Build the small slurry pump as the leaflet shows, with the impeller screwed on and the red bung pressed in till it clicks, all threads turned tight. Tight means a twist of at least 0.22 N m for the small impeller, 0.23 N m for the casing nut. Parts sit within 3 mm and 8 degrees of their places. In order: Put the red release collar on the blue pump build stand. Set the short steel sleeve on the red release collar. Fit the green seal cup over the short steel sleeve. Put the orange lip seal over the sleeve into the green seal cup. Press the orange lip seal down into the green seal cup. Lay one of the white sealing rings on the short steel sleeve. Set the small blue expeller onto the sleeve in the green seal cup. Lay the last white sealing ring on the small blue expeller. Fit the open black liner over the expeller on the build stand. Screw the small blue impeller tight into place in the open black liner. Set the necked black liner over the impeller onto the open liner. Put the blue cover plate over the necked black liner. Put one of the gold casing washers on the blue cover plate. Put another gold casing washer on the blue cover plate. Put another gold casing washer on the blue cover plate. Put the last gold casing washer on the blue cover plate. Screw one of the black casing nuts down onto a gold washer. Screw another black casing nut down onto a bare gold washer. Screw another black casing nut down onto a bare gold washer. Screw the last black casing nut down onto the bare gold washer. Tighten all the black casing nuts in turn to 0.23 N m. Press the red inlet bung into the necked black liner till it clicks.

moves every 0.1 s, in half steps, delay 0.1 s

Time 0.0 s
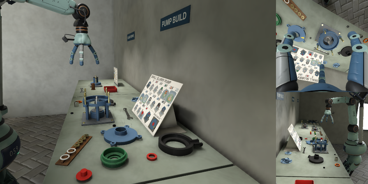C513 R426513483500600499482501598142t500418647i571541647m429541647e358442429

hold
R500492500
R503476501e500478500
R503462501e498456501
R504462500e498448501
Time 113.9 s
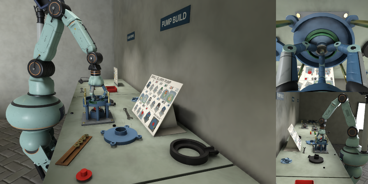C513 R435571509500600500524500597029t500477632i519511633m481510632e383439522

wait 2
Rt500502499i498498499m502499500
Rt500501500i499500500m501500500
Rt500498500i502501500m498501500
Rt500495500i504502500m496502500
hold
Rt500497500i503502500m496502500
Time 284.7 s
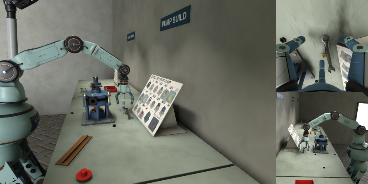C513 R475590547500600505587502450100t500442646i550529646m450529647e402488515

hold
R505510496
R510520493
R509528496
R504530498
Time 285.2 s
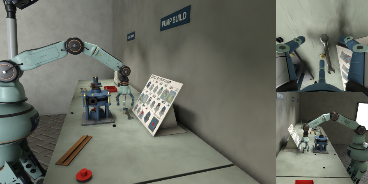C513 R476594546500600505587502451100t500442646i550529646m450529647e404491515

R500526500
R500518500
hold
hold
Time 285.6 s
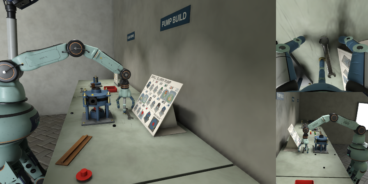C513 R476598546500600505587502451100t500442646i550529646m450529647e405493515

hold
R498502501
hold
R500504500
hold
R500504500
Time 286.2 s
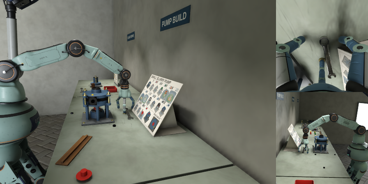C513 R476598546500600505587502451100t500442646i550529646m450529647e405493515

R500504500
R500500500
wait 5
R500502500
R499504498
R497504495m499501500
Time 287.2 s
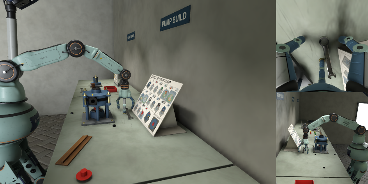C513 R476599546500600505587502451100t500442646i550529646m450529647e405493515

R496504491
R494502487
R493502481
R492502477
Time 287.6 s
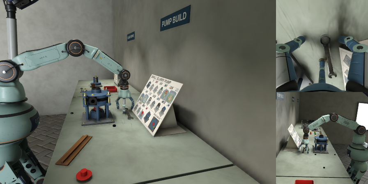C513 R475599544500600505587502451100t500442646i550529646m451529647e404491514

R491502476
R490502478m498500500
R491502480
R492502484m497500500
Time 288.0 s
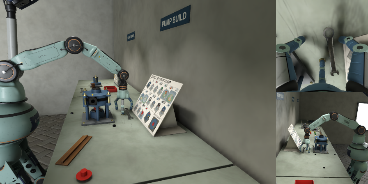C513 R473599539500600505587502451100t500442646i550529646m451529646e404488512

R497502488
R499496494
R501490497
R500476500
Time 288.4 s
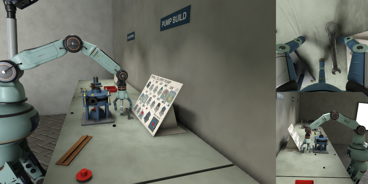C513 R472598537500600505587502451101t500442646i550529646m449529647e403486511

R500468500m501500500
R500478500
R500492500
hold
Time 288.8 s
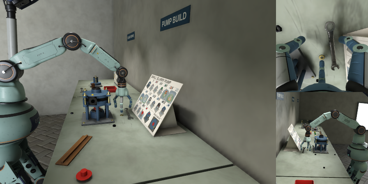C513 R472593537500600505587502451101t500442646i550529646m449529647e402483511

hold
Rm501500500
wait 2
R500498491500498500500t500512500i489494500m510494500
R500494480500494500500m511494500
R501492469498476501500i489494500m510494500
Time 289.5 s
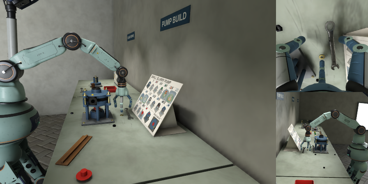C513 R472593536500600505588502452090t500447647i546527647m454527647e402483509

R499492461496458500500t500505500i490494493m510494494
R499494456495452498500t500510493i490494489m510494490
R500500458495452498500t500511490i489494487m512493487
R499510465496458500500t500511488i490494491m510494490
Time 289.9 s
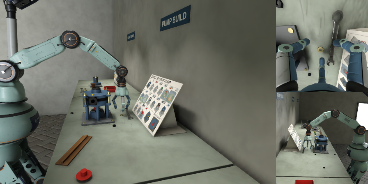C513 R472591527500600503598501480061t500459643i532518639m467519640e402480506

R500518476496468500500t500511492i492495496m509495495
R500520487497482499500t500508495i497498498m503498498
R500516496i497498500m503498500
Rt500503499m502499500
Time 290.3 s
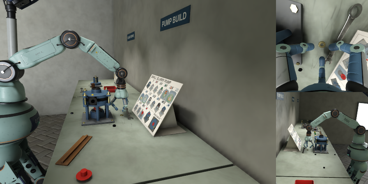C513 R472595522500600500600500500039t500472633i524514632m476514632e403482505

R500502500t500494503i497498499m503498499
Rt500498501i494497497m506497497
Rt500502499i499500500m501500500
Ri501501501m499501501
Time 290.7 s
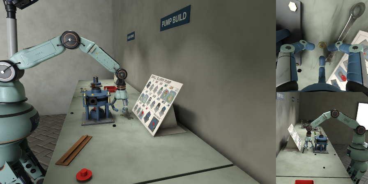C513 R472596522500600500600500500037t500469635i521512632m479512632e403482505

Rt500504499
hold
hold
R501510497500494500500
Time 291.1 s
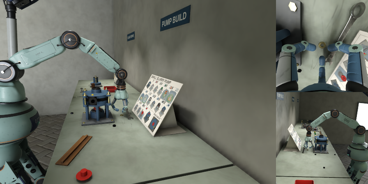C513 R472596522500600500600500500035t500474633i522513633m478513633e403482505

R501520497500490500500
R499532498500488500500
R500536500499488498500
R500528500499492498500
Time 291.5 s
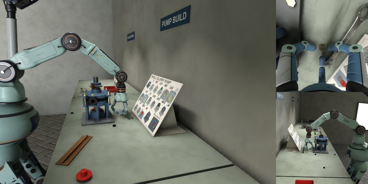C513 R472602522500600500600500508035t500474633i522513633m478513633e405486505

R500516500
R500508500
hold
hold
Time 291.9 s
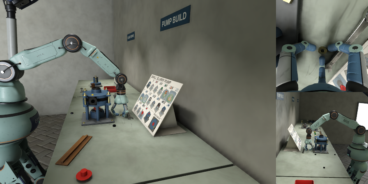C513 R472603522500600500600500510035t500475632i522513632m478513632e405487505

R500504500t500505500i496498500m504497500
R500502500
Ri496498500
Rt500503501i496498501m504498501
Ri496498501m504498501
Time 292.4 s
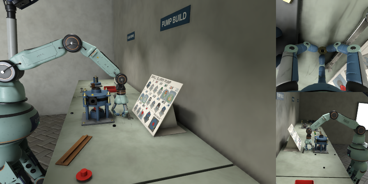C513 R472603522500600500600500510025t500480632i518511632m482510632e405487505

Rt500503500i496497500
Rt500503500i496497500m504498500
R500502500t500499500i499499500m501500500
Rt500501499i497498498m503498498
Rt500502498i495497497m505497497
hold
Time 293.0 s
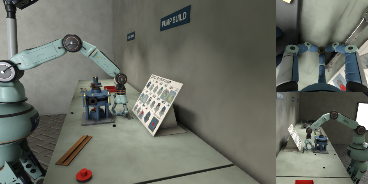C513 R472603522500600500600500510020t500481632i515508633m485508633e405486505

Ri496498498
R500502500
R500496500
R500490500
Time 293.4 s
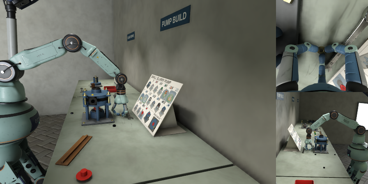C513 R472603522500600500600500510019t500481632i514508632m485508632e405486505

R500480500
R500470500
R500454500
R498436501
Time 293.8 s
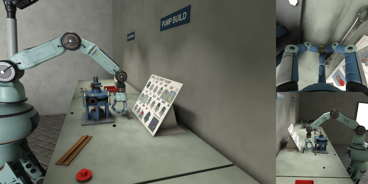C513 R472596522500600500600500509019t500481632i514508632m485508633e403482505

R496416502
R496402502
R494396501
R494396501
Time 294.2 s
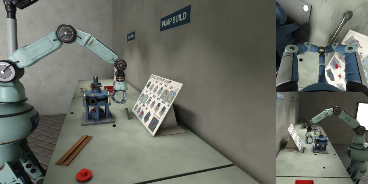C513 R471576522501600500600499509019t500481632i514508632m485508633e397471503

R492396502501494502500
R488398503499486503500i497498498m503497497
R485396505498478501500
R483398506500468500500
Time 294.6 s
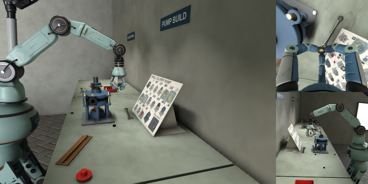C513 R469553523500600500598500519019t500481632i514508632m485508632e389461502

R478400506501464502500
R473400508501464502500
R463406511500466500500
R451412514498468501500
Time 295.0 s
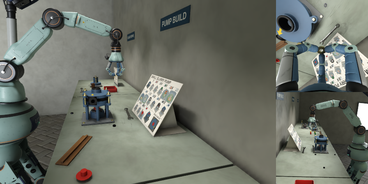C513 R463531525500600500589500545019t500481632i514508632m485508632e380452501

R438440518498482501500
R430476520
R444530517501500502500
R466576512
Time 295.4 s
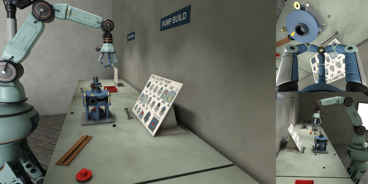C513 R449525529500600500585500552019t500481632i514508632m485508632e369445500

R485596507
R495592503
R496576500
R497556499
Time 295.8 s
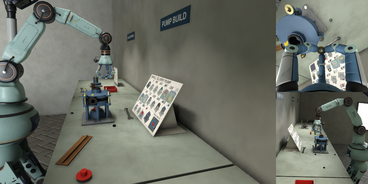C513 R447545530500600500585500552019t500481632i514508632m485508632e372447502

R500536500
R500522500t500503498m503496498
R500510500
hold
